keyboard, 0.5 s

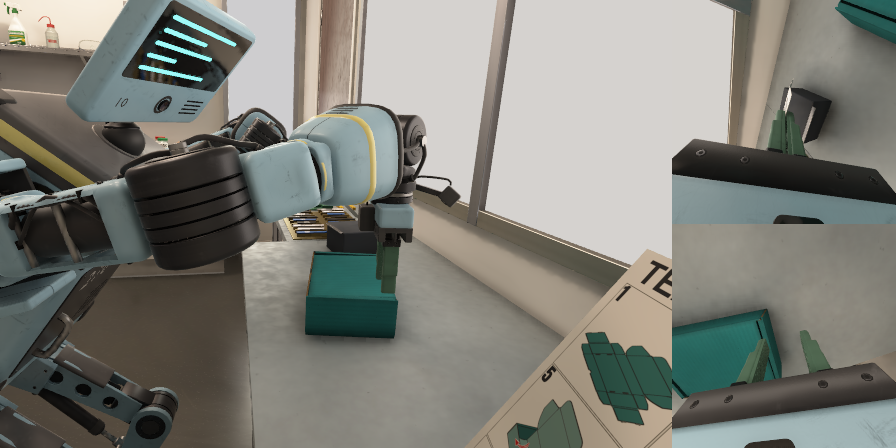R 87 230 571, 2 100 -1, 4 -2 -100, 44. L -7 169 964, 77 58 27, -54 82 -19, 0. Base. Camera 351, 1 25 97, 100 -5 0

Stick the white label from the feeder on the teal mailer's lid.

L> d10 f4 s127 e9 x1
